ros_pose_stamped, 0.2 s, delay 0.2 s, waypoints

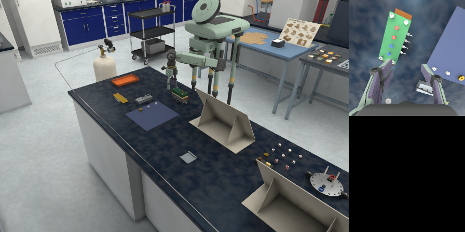R 607 112 128, 2 -2 -100, 94 34 1, 70. Base. Camera 1719 1460 1027, -54 -63 -56, -76 65 0
pose: {position: {x: 0.6069, y: 0.1119, z: 0.1281}, orientation: {x: 0.573, y: 0.820, z: -0.002, w: 0.011}}
gripper: {position: 0.0700}
base: {forward: 0.0000, left: 0.0000, turn_left: 0.000}

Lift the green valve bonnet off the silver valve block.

pose: {position: {x: 0.5530, y: 0.1523, z: 0.1055}, orientation: {x: 0.710, y: 0.704, z: 0.000, w: -0.001}}
base: {forward: 0.0003, left: 0.0002, turn_left: -0.001}
